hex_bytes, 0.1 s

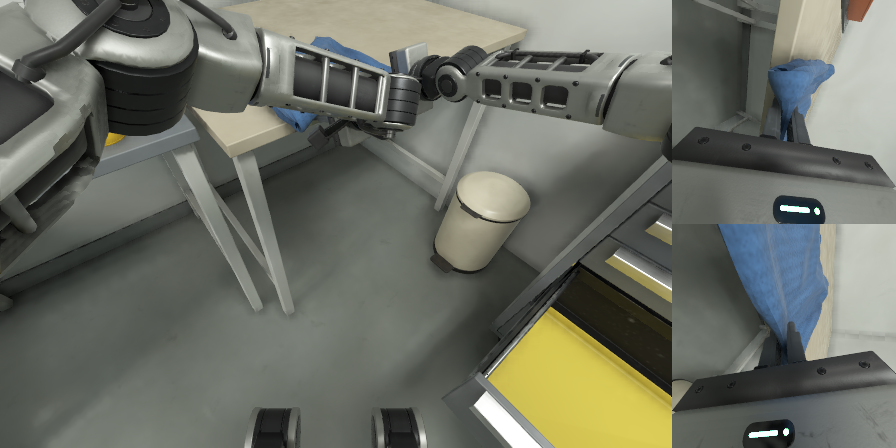R 93 282 614, -47 43 77, -27 -90 34, 9. L -39 282 513, -55 44 71, -26 -90 35, 10. Base. Head 0 50. Camera 730, 0 77 64, 100 0 0

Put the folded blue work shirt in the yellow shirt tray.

7FF8177F6800800800F468018167F5800800800F48800800800800800
